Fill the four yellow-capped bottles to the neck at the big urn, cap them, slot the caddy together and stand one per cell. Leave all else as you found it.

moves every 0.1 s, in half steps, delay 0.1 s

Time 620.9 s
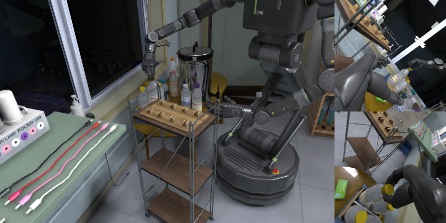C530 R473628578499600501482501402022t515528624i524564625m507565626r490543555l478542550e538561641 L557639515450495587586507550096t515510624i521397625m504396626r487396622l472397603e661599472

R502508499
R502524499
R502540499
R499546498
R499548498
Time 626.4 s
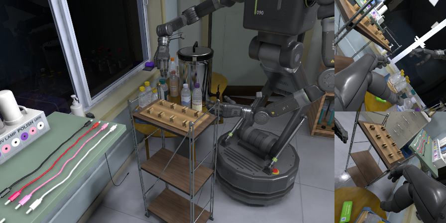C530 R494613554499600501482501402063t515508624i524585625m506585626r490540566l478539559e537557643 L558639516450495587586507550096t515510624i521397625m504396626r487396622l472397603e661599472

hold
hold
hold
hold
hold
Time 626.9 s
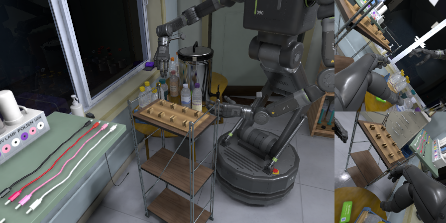C530 R494614554499600501482501402063t515508624i524585625m506585626r490540566l478539559e537557642 L558639515450495587586507550096t515510624i521397625m504396626r487396622l472397603e661599472

hold
hold
hold
hold
hold
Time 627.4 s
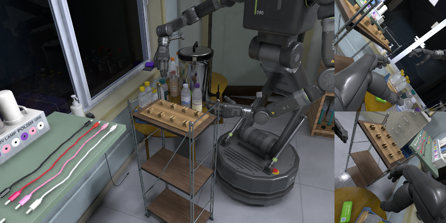C530 R494614554499600501482501402063t515508624i524585625m506585626r490540566l478539559e537557642 L558639515450495587586507550096t515510624i521397625m504396626r487396622l472397603e661599472

hold
hold
hold
hold
hold
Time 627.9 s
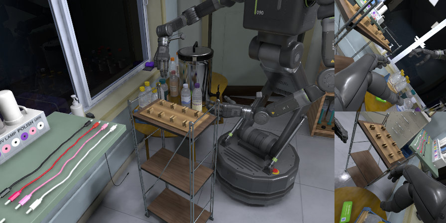C530 R494614554499600501482501402063t515508624i524585625m506585626r490540566l478539559e537557642 L558639515450495587586507550096t515510624i521397625m504396626r487396622l472397603e661599472

hold
hold
hold
hold
hold
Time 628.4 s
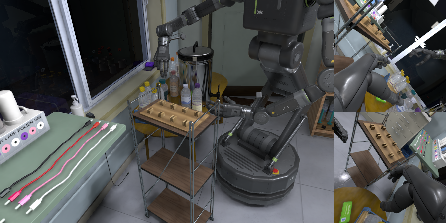C530 R494614554499600501482501402063t515508624i524585625m506585626r490540566l478539559e537557642 L558639515450495587586507550096t515510624i521397625m504396626r487396622l472397603e661599472

done
